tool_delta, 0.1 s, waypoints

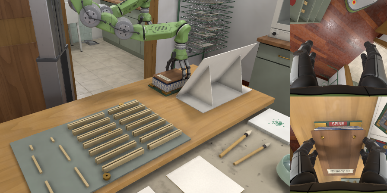R 197 576 1317, -1 100 -1, 61 0 -79, 119, tips 19 -67 147, 18 67 147, -18 67 147, -18 -68 147. L 3 482 1803, 0 100 -1, -95 0 30, 126, tips 19 74 147, 18 -74 147, -18 -74 147, -18 74 147. Base. Camera 651, 1 49 87, 100 -2 0

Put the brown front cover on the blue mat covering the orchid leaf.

R500500507500501500485t500526503i500461503m500462503r500540503 L499500500500500501500t500499500i500500500m500501500r500500500 B500500500
